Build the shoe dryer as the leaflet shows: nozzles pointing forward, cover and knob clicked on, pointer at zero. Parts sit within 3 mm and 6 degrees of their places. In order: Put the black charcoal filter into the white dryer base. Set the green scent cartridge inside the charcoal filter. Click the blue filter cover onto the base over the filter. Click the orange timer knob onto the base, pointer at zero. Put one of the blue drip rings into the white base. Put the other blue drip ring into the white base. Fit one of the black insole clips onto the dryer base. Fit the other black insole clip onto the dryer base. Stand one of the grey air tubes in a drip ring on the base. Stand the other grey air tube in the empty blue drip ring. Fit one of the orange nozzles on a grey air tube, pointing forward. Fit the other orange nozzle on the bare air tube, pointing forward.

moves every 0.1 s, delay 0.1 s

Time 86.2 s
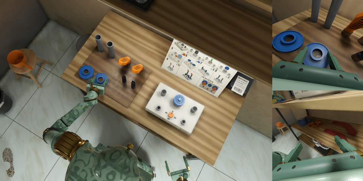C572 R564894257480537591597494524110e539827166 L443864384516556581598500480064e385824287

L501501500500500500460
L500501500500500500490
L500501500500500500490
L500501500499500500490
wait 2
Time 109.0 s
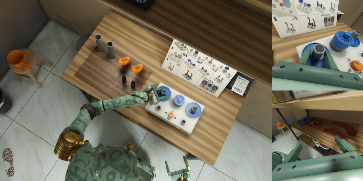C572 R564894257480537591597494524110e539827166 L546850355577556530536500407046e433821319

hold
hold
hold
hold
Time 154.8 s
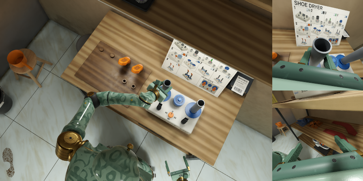C572 R564894257480537591597494524110e539827166 L547817357563553556567499426040e442805332

L500505500
L500505499
L499504499
L500504500
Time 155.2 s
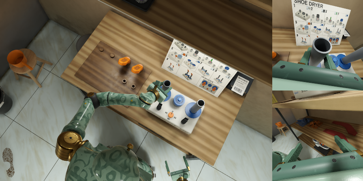C572 R564894257480537591597494524110e539827166 L547819357563553556567499426040e442806331

L500505500
L500505500
L500505500
L500505500
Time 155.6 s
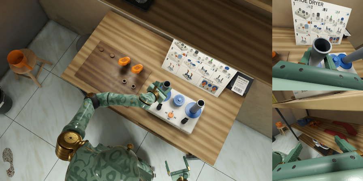C572 R564894257480537591597494524110e539827166 L548821357563553556567499426040e441806331

L500505500
L499504500
L499503500
hold
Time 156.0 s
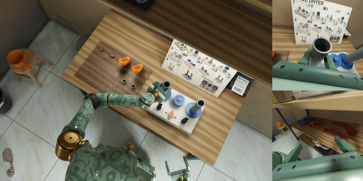C572 R564894257480537591597494524110e539827166 L548823357564553556567499426040e441807331

L500500500500500500500
hold
hold
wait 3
L500500500499500500517
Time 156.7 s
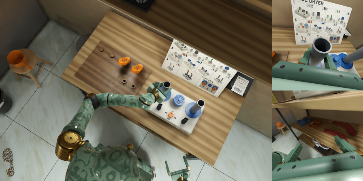C572 R564894257480537591597494524110e539827166 L548823357564553556567499426040e441807331

hold
hold
hold
hold
L496495497
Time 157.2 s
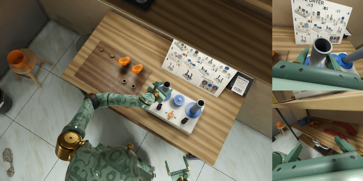C572 R564894257480537591597494524110e539827166 L548823357564553556567498426057e441807331

L490489491
L482484488
L475482487500499500504
L466487494501497500500
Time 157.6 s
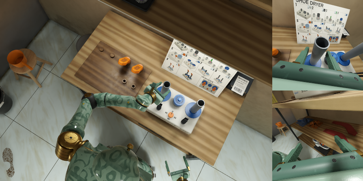C572 R564894257480537591597494524110e539827166 L542818353564553556567498426057e438807331

L456496504501495500507
L451504515501494500500
L452509525501493499506
L456514532502492499500
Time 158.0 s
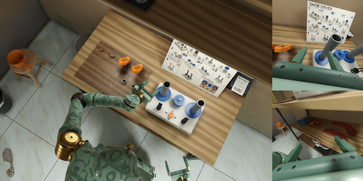C572 R564894257480537591597494524110e539827166 L524817357560552561572499431075e423807332

L461518536502492500506
L464520538502492500500
L466521538502492499500
L470522535501493499500
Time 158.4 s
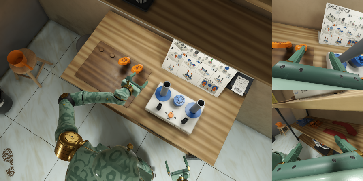C572 R564894257480537591597494524110e539827166 L506826374552549570581500441080e405804330

L476522532501495500500
L484519526501496500500
L492515518
L498509510
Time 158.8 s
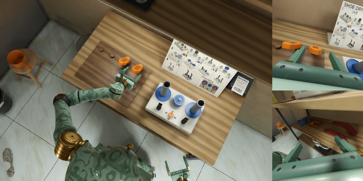C572 R564894257480537591597494524110e539827166 L499834385548548573584500445080e401804329

L500505504
L500501501
hold
hold
L500500501
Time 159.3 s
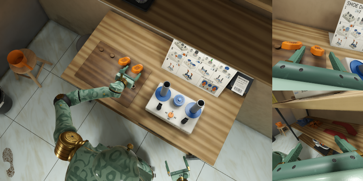C572 R564894257480537591597494524110e539827166 L499836387548548573584500446080e402804329

L503504505501500499500
L506509509502500499500
L508512510
L508512511
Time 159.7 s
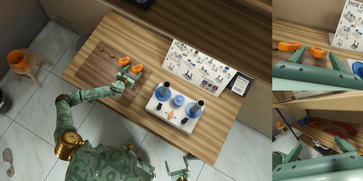C572 R564894257480537591597494524110e539827166 L500839390548547574584500446080e403805329

L506510510
L504508507
L502505504
L501502502500500500460
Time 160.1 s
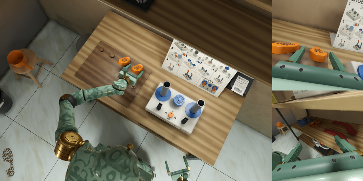C572 R564894257480537591597494524110e539827166 L503843394548547574584500446080e408807329

L501501500500500500460
L501501500500500500460
L500501500500500500490
L500501500500500500490
L500501500500500500490
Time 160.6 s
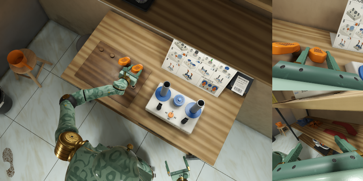C572 R564894257480537591597494524110e539827166 L503843394548546574584500446054e409807329

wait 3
L500492500
L500483499
L499477499
L501475497
